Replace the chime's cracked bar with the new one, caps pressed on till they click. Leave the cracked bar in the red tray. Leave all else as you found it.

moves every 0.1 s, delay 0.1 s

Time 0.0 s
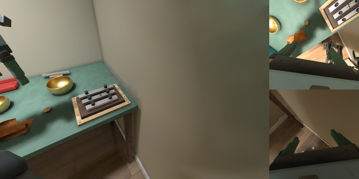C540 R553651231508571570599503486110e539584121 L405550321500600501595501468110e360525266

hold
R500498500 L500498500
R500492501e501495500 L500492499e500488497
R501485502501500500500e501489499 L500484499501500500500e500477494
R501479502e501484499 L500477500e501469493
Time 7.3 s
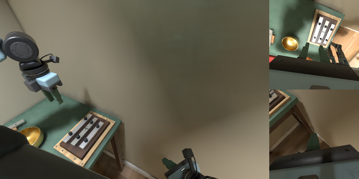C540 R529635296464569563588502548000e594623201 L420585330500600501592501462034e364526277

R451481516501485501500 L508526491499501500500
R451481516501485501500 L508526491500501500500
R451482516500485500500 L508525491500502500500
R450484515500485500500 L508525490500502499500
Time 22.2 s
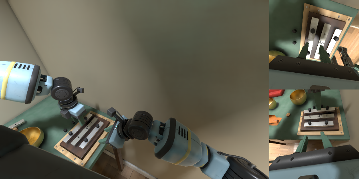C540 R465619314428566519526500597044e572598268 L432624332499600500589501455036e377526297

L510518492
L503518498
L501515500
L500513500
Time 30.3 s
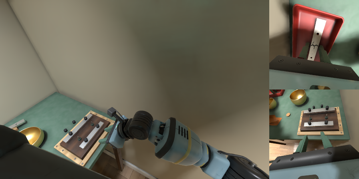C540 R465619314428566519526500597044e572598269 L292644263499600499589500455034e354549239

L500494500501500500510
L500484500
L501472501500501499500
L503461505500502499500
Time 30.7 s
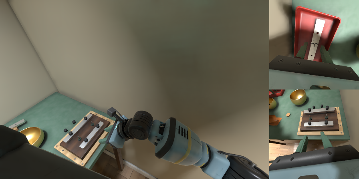C540 R465619314428566519526500597044e572598269 L292637263500600500589500455044e354544237

L508462515500503500500
L515474529500503500500
L521487540500503500500
L522496544500504500500
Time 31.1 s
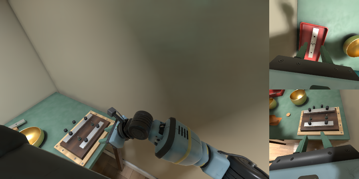C540 R465619314428566519526500597044e572598269 L298624274499600500587501451044e355534238

L522500545500504499500
L523501545500504499500
L523501544500503500500
L522501544500503500500
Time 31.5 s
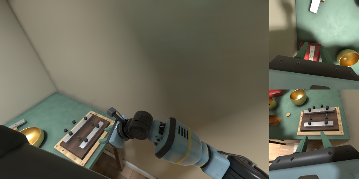C540 R465619314428566519526500597044e572598269 L307624292500600500584500446044e355533244

L522500545500504500500
L522500545500504500500
L522500544500504500500
L522500545500504500500
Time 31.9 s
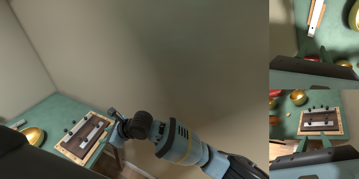C540 R465619314428566519526500597044e572598269 L316624312500600500581500442044e355536253

L521502542500503500500
L519505537501503500500
L514508527
L507510515500501500500
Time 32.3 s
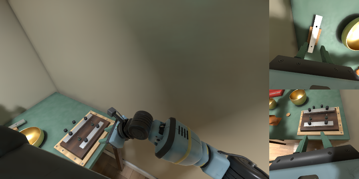C540 R465619314428566519526500597044e572598269 L325626329500600500578500438044e357542264

L503508507500501500500
L501504502
hold
hold
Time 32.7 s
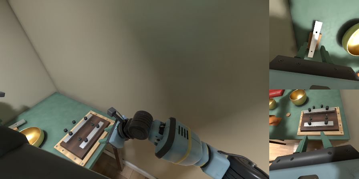C540 R465619314428566519526500597044e572598269 L327628332500600500578500437044e358545268

hold
hold
L498510498
L497519497
L498522498
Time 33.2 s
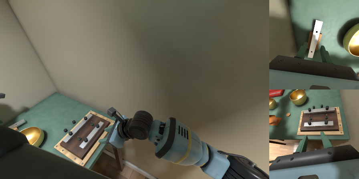C540 R465619314428566519526500597044e572598269 L326631331500600500578500437044e358545268

L499520498
L500516499
L500511500
L500506500
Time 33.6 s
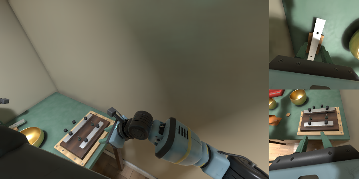C540 R465619314428566519526500597044e572598269 L326640331500600500578500437044e359549271

hold
hold
L500500500500500500460
L500500500500500500460
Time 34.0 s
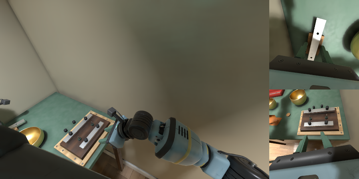C540 R465619314428566519526500597044e572598269 L326640331500600500578500437043e359549271

L500500500500500500464
hold
hold
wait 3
L500487500
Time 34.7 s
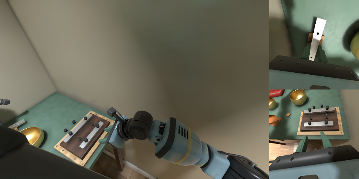C540 R465619314428566519526500597044e572598269 L326640331500600500578500437023e359549271

L502474500
L512464499500499500500
L525463499500498500500
L539474499500497500500
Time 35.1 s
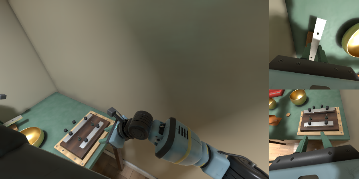C540 R465619314428566519526500597044e572598269 L331627331499600500579501438023e357542265

L550489499500497500500
L554498499499497499500
L554499499499497499500
L555500499500497499500
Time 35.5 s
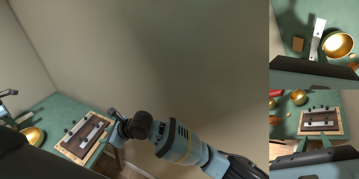C540 R465619314428566519526500597044e572598269 L351624330500600500581500442023e356537261

L555500498500497500500
L555499498500497500500e500506504
L555499499500497499500
L554500499500497499500
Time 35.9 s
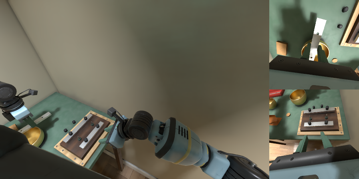C540 R465619314428566519526500597044e572598269 L378624330500600500584500446023e357539263

L554500499500497500500
L555500499500497500500
L554500499499497500500
L554500499499497499500
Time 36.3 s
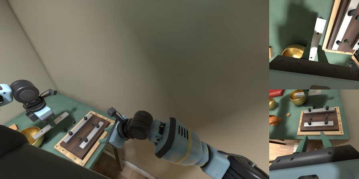C540 R465619314428566519526500597044e572598269 L402624329499600500586500449023e359546271

L554499499500497499500
L554499499500497500500
L551500499500498500500
L543502499500498500500
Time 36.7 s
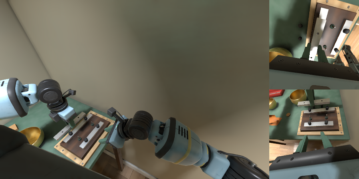C540 R465619314428566519526500597044e572598269 L426624329500600500588500453023e365558284

L532505499
L520508499500499499500
L511509499
L505505499
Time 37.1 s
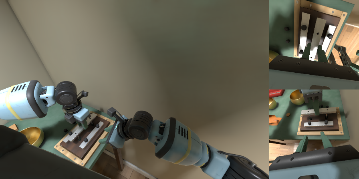C540 R465619314428566519526500597044e572598269 L435627329500600500589500455023e369564290

hold
L500500500
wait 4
L499500500
L497502499
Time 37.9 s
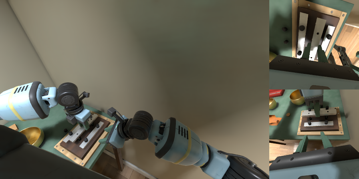C540 R465619314428566519526500597044e572598269 L436628329500600500589499455023e370565290

L496503498500499501500
L498504499
L500504500
L500505500
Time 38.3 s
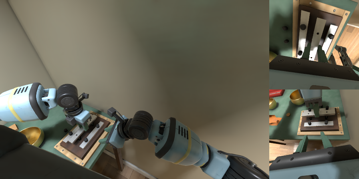C540 R465619314428566519526500597044e572598269 L435629328499600499589500455023e370565290

L500505500
L500505500
L500505500e500498501
L500504500
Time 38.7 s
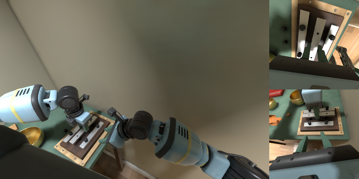C540 R465619314428566519526500597044e572598269 L435632328500600500589500455023e370565290

L500504500
L500505500
L500505500
L500505500
